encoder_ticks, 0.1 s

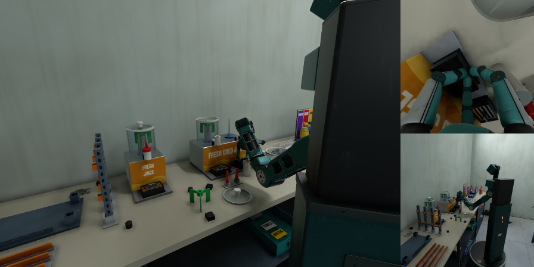R joints -38 39 97 -31 -103 -145, 510 268 36, 4 3 -100, -98 21 -3, 5, tips 0 -9 152, 12 7 152, -8 5 152. Torso joints 489. Base. Camera -463 189 452, 92 32 -24, 32 -95 -4
1615,2492,3153,1700,872,398,5,0,-9,152,12,7,152,-8,5,152,489,0,0,2048

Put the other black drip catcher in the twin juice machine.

1615,2492,3153,1700,872,398,22,0,-19,152,20,12,152,-17,10,152,489,0,0,2048
